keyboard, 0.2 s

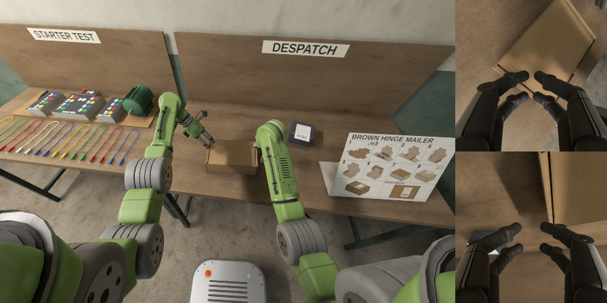R 176 614 505, 14 85 52, -96 -2 29, 26, tips 18 -21 147, 18 21 147, -18 21 146, -18 -21 147. L -89 624 527, 50 86 -1, 53 -32 -79, 6, tips 18 11 147, 18 -11 146, -18 -11 147, -18 11 147. Base. Camera 1555, 0 80 61, 100 0 0

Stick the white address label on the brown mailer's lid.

R> d34 r1 w9 i8 e13 j7 L> d13 r5 w4 k8 q14 j3
